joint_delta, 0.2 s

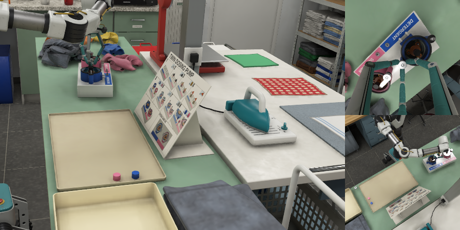R joints 79 9 -74 70 -106 99 55, 564 89 126, 0 1 -100, -100 -5 0, 21, tips 0 -17 199, 15 8 199, -15 8 199. Torso joints 414. Base. Camera 24 -1851 752, 42 82 -40, 90 -43 7

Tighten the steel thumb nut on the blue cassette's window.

R485498524503482515837485t500511497i486494495m512494496
